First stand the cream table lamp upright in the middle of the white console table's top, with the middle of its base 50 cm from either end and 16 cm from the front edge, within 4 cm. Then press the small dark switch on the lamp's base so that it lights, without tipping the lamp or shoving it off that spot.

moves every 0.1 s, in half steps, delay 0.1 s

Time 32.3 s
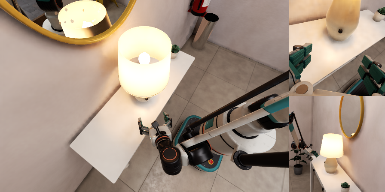C563 R513665301481559578597500524120e597546282

hold
hold
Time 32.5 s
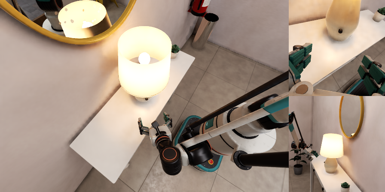C563 R513665301481559578597500524120e597546282

hold
hold
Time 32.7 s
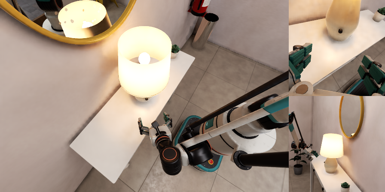C563 R513665301481559578597500524120e597546282

done
